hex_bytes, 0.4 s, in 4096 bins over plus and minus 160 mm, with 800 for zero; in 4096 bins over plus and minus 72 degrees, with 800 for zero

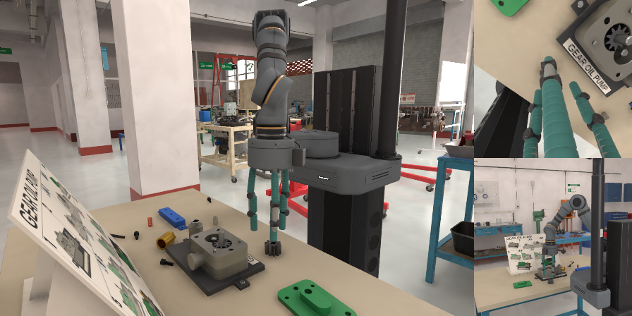R 65 273 589, -3 100 -5, -82 -5 -57, 60. Base. Camera 1139, -1 19 98, 100 3 0

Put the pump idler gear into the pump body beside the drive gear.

8057A986383A7DE7FA889800800800
